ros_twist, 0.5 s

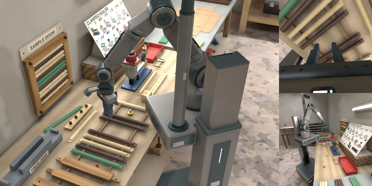R 112 416 155, 0 0 -100, 97 25 0, 30. Base. Camera -1114 654 1179, 77 -24 -59, -31 -95 -1

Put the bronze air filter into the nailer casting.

twist: {linear: {x: -0.197, y: 0.117, z: -0.064}, angular: {x: 0.00, y: -0.01, z: 0.51}}
gripper: {position: 0.030}
cmd_vel: {linear: {x: 0.000, y: 0.000}, angular: {z: 0.000}}
